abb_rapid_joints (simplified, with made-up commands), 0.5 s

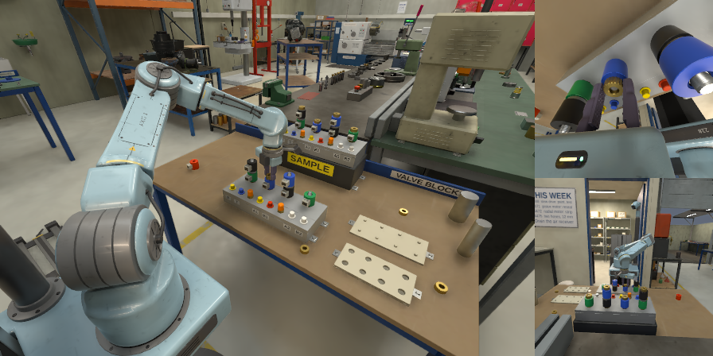R joints -48 66 -69 103 48 77 131, 574 67 115, 0 0 -100, -32 -95 0, 27. Torso joints 515. Base. Camera -3 -343 572, 67 50 -55, 60 -80 0
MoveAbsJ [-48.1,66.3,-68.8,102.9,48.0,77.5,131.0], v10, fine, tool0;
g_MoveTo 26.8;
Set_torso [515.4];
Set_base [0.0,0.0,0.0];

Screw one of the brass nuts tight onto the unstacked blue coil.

MoveAbsJ [-48.3,66.4,-69.0,103.1,48.2,77.5,131.9], v10, fine, tool0;
g_MoveTo 0.0;
Set_base [0.0,0.2,0.0];
